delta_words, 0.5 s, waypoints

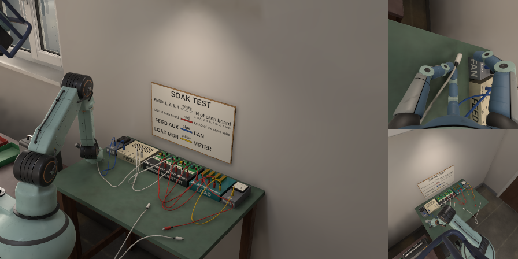R -473 1104 1849, -7 61 79, 84 -39 38, 28, tips 0 -7 146, 45 26 147, -7 4 146. Base. Camera 1131, 1 45 89, 100 -3 0

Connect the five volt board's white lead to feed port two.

R down 1 tipnear 1 close 13t500500500i484491504m501499499 B500500500
